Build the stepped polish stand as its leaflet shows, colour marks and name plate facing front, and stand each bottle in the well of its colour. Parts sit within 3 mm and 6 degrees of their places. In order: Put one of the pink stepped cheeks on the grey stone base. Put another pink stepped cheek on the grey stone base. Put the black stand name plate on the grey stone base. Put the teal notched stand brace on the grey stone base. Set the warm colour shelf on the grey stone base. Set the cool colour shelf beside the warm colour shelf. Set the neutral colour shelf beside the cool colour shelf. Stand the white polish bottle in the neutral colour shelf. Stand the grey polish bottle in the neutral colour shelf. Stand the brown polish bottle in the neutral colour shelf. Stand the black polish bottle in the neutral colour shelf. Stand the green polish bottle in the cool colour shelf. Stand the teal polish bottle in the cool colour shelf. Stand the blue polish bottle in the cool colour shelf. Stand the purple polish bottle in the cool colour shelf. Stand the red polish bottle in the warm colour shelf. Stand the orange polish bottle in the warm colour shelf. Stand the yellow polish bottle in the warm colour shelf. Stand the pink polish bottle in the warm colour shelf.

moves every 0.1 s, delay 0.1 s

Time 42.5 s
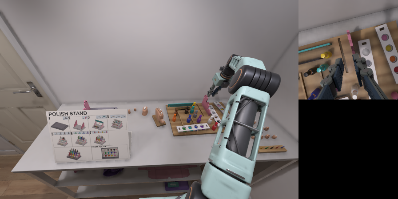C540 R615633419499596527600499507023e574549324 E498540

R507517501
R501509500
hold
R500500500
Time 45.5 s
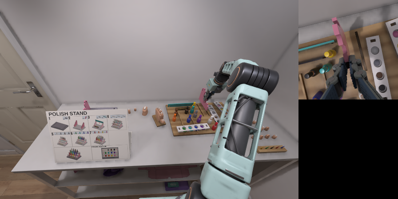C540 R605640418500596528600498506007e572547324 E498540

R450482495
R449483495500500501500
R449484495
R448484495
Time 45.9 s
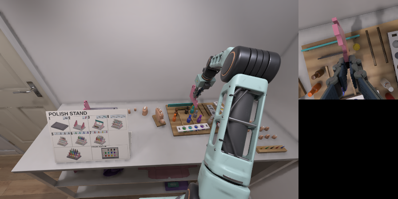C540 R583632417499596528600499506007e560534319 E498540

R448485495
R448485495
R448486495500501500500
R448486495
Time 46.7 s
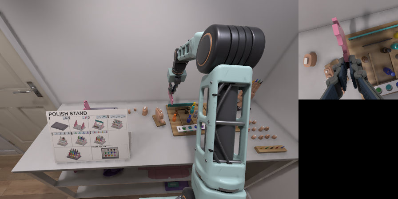C540 R537620413500596528600499505007e538521312 E498540

R447494495
R447495496500500501500
R446496496
R447498495
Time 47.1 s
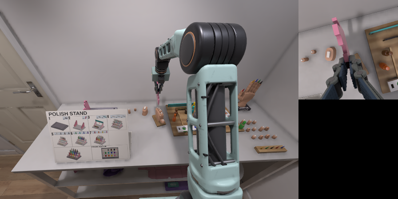C540 R514618412499596528600499505007e528520310 E498540

R447499494
R446499495
R447500495
R447501495500501500500
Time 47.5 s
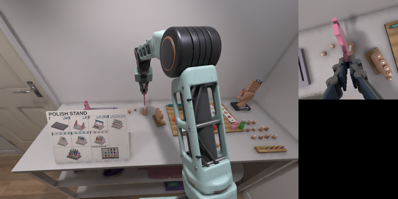C540 R490617410499596528600500505007e518522311 E498540

R448501495
R447501495
R448501496
R448501495
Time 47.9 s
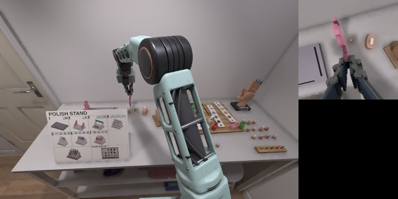C540 R467618408500596528600499504007e507526313 E498540

R447503495
R447507495
R453516496
R460525497
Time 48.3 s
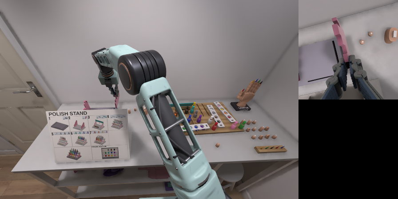C540 R444620406500596528600499504007e495534315 E498540

R471536498
R481544498500501501500
R491548499
R497546500501500501500
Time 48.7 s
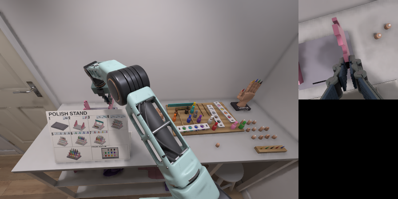C540 R432637405500596528600499503007e485545318 E498540

R500536500
R501523500
R501511500
hold
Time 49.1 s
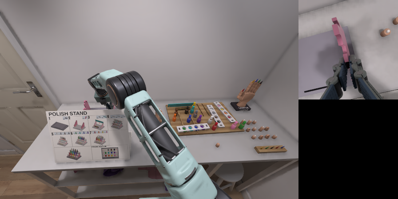C540 R432651405499596529600500503007e483551321 E498540

hold
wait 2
R498500501
R496501502499501499500
R496502503
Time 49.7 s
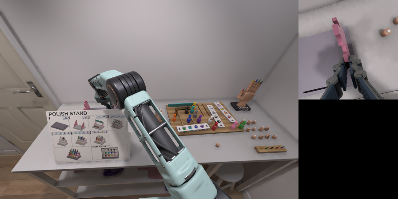C540 R432651406499596529600500503007e483552321 E498540

R496502504
R498502502
R499503500
R500503500
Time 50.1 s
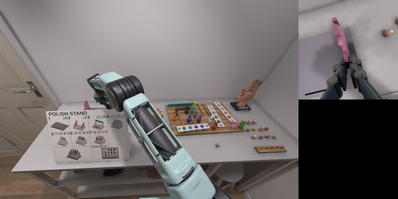C540 R431652407500596528600499503007e481555322 E498540

R501502500
R501502500
R500502500
R500503500
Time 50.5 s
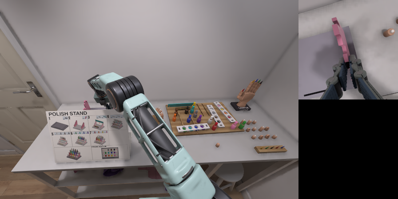C540 R431654407500596528600499503007e481556322 E498540

R500504500
R500504500
R500504500
R500504500
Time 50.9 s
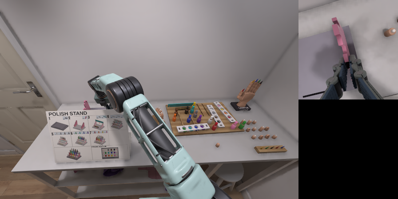C540 R431655407500596528600499503007e481557323 E498540

R500504500
R500504500
R500503500
R500502500
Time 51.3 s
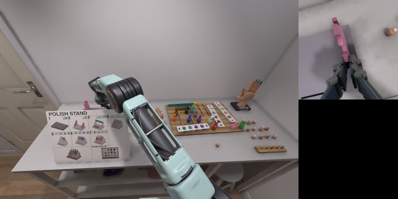C540 R431657407500596528600499503007e481558323 E498540

hold
hold
R500500500500500500510
hold
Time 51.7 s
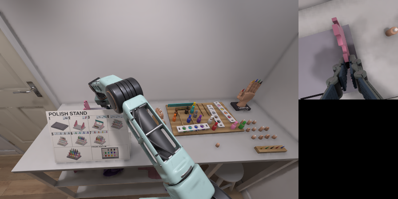C540 R431658407500596528600499503007e480558323 E498540

hold
hold
hold
hold
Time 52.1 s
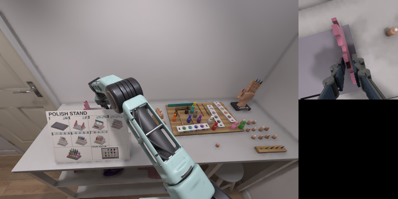C540 R431658407500596528600499503017e480558323 E498540

R500489500
R500477500500500500495
R501464500
R504458500
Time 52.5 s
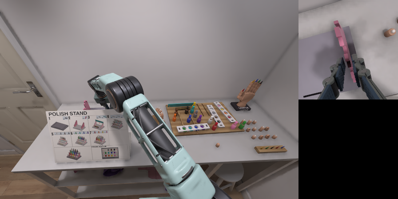C540 R430653407500596528600499503016e481555322 E498540

R513458502500497500500
R525465503499494500500
R540476505499490500500
R548485506499485499500
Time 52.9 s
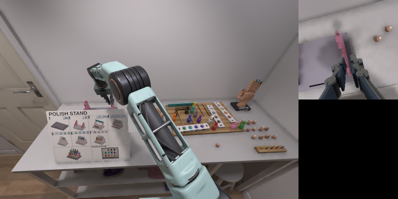C540 R436636408499596528600499507012e488545320 E498540

R552492507498483499500
R553495507498483500500
R554498507499482500500e544486506
R555498507499482499500e543490506
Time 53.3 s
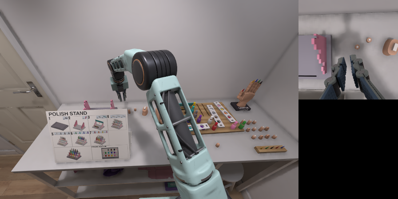C540 R459631410493597525595499530012e504534320 E498540

R554498507499482499500
R554499507499482499500
R554499506499482499500
R555500507499482499500
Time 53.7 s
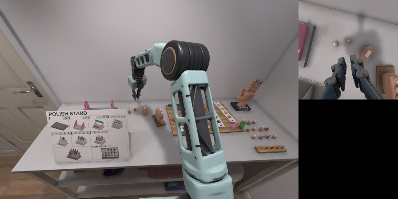C540 R482631412488597522584498555012e522531322 E498540

R554501507499482499500
R554502507499482498500
R554503507499482498500
R554504507499482499500
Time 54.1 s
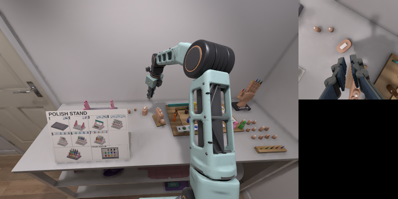C540 R506631415485597516566498575012e538532324 E498540

R554506507500482499500
R554508507500482498500
R553511506500483498500
R553513507500483499500
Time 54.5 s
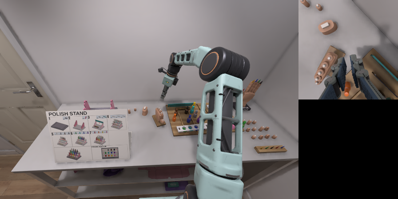C540 R530634417483598511543498590012e551538327 E498540

R553514507500483499500
R553516507501483498500
R552517506501483498500
R552517506501483498500
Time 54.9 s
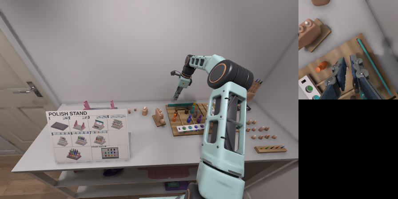C540 R553640420482598506518497598012e562549331 E498540

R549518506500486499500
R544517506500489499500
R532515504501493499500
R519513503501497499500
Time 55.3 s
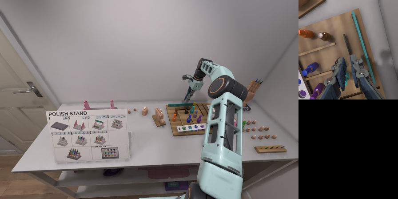C540 R574647422483598502496497600012e568566335 E498540

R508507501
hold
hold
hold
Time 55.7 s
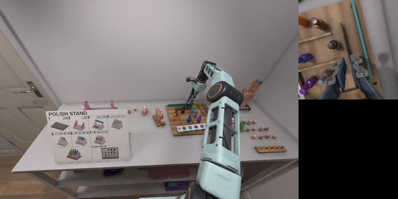C540 R579651422483599502494497600012e569571336 E498540

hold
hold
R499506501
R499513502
